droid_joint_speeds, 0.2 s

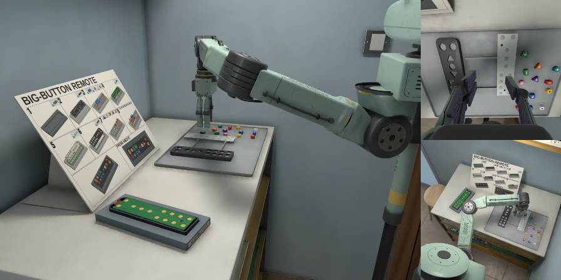R joints -20 112 87 87 -112 -95 -65, 713 -234 92, -1 1 -100, -6 -100 -1, 59. Torso joints 597. Camera 444 846 419, 22 -92 -34, -97 -23 0

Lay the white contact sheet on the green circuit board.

[0.36, -0.16, 0.16, -0.12, 0.20, 0.13, -0.25, 0.51, 0.000]
